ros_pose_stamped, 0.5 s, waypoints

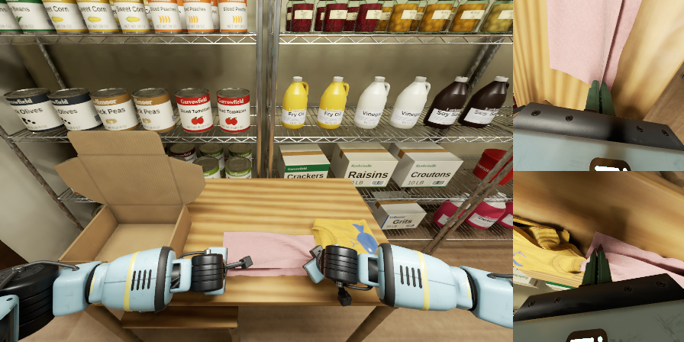R 468 -188 829, 51 0 -86, -46 85 -26, 2. L 449 108 826, 50 0 -87, -87 0 -50, 2. Base. Head 0 36. Camera 125 0 1440, 81 0 -59, 0 -100 0
right_pose: {position: {x: 0.4680, y: -0.1883, z: 0.8286}, orientation: {x: -0.265, y: 0.928, z: -0.070, w: 0.253}}
right_gripper: {position: 0.0020}
left_pose: {position: {x: 0.4493, y: 0.1076, z: 0.8260}, orientation: {x: -0.681, y: 0.685, z: -0.184, w: 0.183}}
left_gripper: {position: 0.0018}
base: {forward: 0.0000, left: 0.0000, turn_left: 0.000}
head: {pan: 0.001, tilt: 0.629}

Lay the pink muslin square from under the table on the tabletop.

right_pose: {position: {x: 0.4613, y: -0.1883, z: 0.8269}, orientation: {x: -0.265, y: 0.928, z: -0.070, w: 0.253}}
right_gripper: {position: 0.0180}
left_pose: {position: {x: 0.4404, y: 0.1084, z: 0.8254}, orientation: {x: -0.681, y: 0.685, z: -0.184, w: 0.182}}
left_gripper: {position: 0.0178}
base: {forward: -0.0001, left: 0.0001, turn_left: 0.000}
head: {pan: 0.001, tilt: 0.631}
